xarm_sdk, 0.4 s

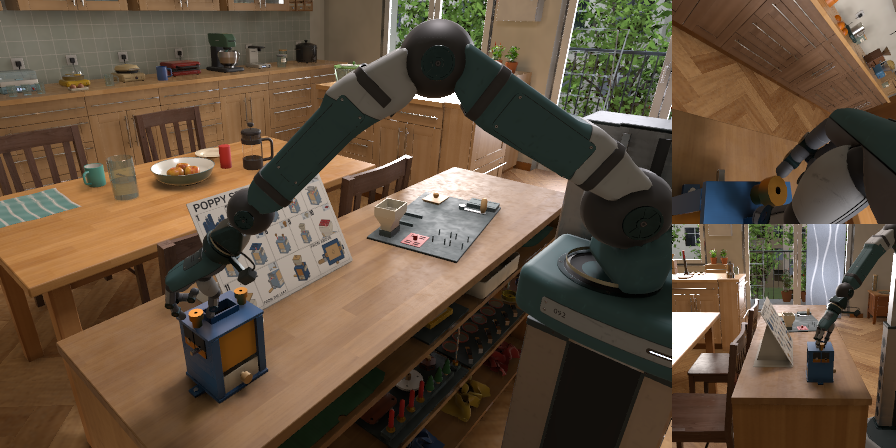R 457 -536 975, -13 -17 -98, 79 -62 0, 20, tips 15 22 125, 16 71 125, 7 44 74. Base. Camera 786 136 1474, -65 -63 -42, -70 72 1
arm.set_servo_cartesian([456.8, -536.3, 974.7, 179.8, 12.1, 51.7])
arm.set_gripper_position(176)
arm.move_thumb(15.2, 22.5, 124.5)
arm.move_index(15.5, 71.1, 125.2)
arm.move_middle(6.6, 43.6, 74.2)
base.move(0.0, 0.0, 0.0)

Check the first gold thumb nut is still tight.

arm.set_servo_cartesian([457.1, -536.5, 972.9, 179.9, 12.1, 51.7])
arm.set_gripper_position(2)
arm.move_thumb(15.3, 31.2, 124.1)
arm.move_index(15.6, 63.9, 125.2)
arm.move_middle(6.5, 43.7, 73.7)
base.move(-0.1, 0.0, 0.0)
